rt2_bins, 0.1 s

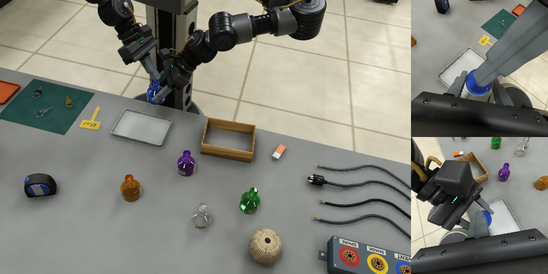R 455 270 981, 2 58 -81, 100 -4 0, 0. L 456 267 916, 43 -52 -74, -77 -64 0, 54. Camera 1121 701 1613, -62 -23 -75, -43 90 8

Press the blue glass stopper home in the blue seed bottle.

0 128 128 133 128 128 128 255 128 128 128 128 128 128 153
